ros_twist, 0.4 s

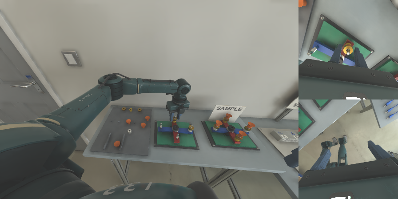R 331 -279 258, 0 0 -100, 0 -100 0, 110. L 528 67 69, 0 0 -100, 66 -75 0, 36. Base. Camera 108 36 505, 72 33 -61, 42 -91 0

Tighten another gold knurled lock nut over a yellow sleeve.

right_twist: {linear: {x: 0.000, y: 0.000, z: 0.000}, angular: {x: 0.00, y: 0.00, z: 0.00}}
right_gripper: {position: 0.110}
left_twist: {linear: {x: 0.001, y: 0.002, z: -0.001}, angular: {x: -0.02, y: 0.00, z: 1.16}}
left_gripper: {position: 0.000}
cmd_vel: {linear: {x: 0.000, y: 0.000}, angular: {z: 0.000}}
